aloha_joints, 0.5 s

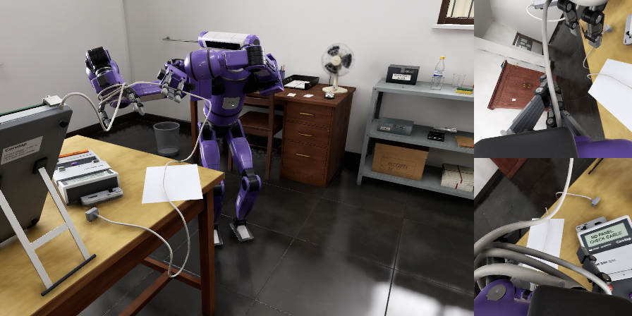R joints 25 85 52 89 96 -91 20, 579 -530 1017, 59 28 -76, -13 -89 -43, 107. L joints 153 7 -83 90 36 -99 46, 559 -358 1081, 96 -17 -22, -28 -51 -82, 0. Torso joints 254. Camera 1815 -474 1376, -88 26 -40, 28 96 1
[2.668, 0.125, -1.442, 1.563, 0.630, -1.734, 0.811, 0.00, 0.442, 1.481, 0.906, 1.553, 1.678, -1.588, 0.347, 0.83, 0.254]

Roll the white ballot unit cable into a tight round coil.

[2.613, 0.068, -1.346, 1.574, 0.638, -1.904, 1.068, 0.00, 0.584, 1.493, 0.866, 1.588, 1.730, -1.381, 0.518, 0.85, 0.254]
